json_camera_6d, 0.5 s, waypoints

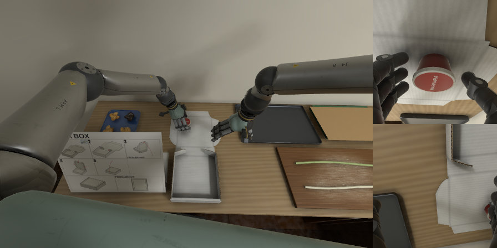R 197 53 682, -10 57 82, -99 -8 -7, 126, tips 0 -82 141, 23 81 143, 0 81 143, -23 81 143. L -7 -12 886, 40 53 75, 3 -82 57, 72, tips 0 45 145, 23 -42 146, 0 -44 147, -23 -43 147. Base. Head 9 54. Camera 748, 0 -58 -82
{"right": {"position": [0.197, 0.053, 0.682], "rotation": [-0.027, 0.819, -0.572, -0.994, -0.080, -0.067], "gripper": 0.126, "thumb": [0.000, -0.082, 0.141], "index": [0.023, 0.081, 0.143], "middle": [0.000, 0.081, 0.143], "ring": [-0.023, 0.081, 0.143]}, "left": {"position": [-0.007, -0.012, 0.886], "rotation": [-0.917, 0.206, 0.341, 0.027, -0.822, 0.568], "gripper": 0.072, "thumb": [0.000, 0.045, 0.145], "index": [0.023, -0.042, 0.146], "middle": [0.000, -0.044, 0.147], "ring": [-0.023, -0.043, 0.147]}, "base": [0.000, 0.000, 0.000], "head": [0.150, 0.950]}

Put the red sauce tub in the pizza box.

{"right": {"position": [0.199, 0.054, 0.681], "rotation": [-0.027, 0.820, -0.571, -0.994, -0.081, -0.068], "gripper": 0.126, "thumb": [0.000, -0.082, 0.141], "index": [0.023, 0.081, 0.142], "middle": [0.000, 0.081, 0.142], "ring": [-0.023, 0.081, 0.142]}, "left": {"position": [-0.005, -0.012, 0.887], "rotation": [-1.000, -0.023, 0.019, 0.030, -0.822, 0.569], "gripper": 0.072, "thumb": [0.000, 0.046, 0.145], "index": [0.023, -0.044, 0.146], "middle": [0.000, -0.045, 0.147], "ring": [-0.023, -0.044, 0.147]}, "base": [0.000, 0.000, 0.000], "head": [0.150, 0.950]}
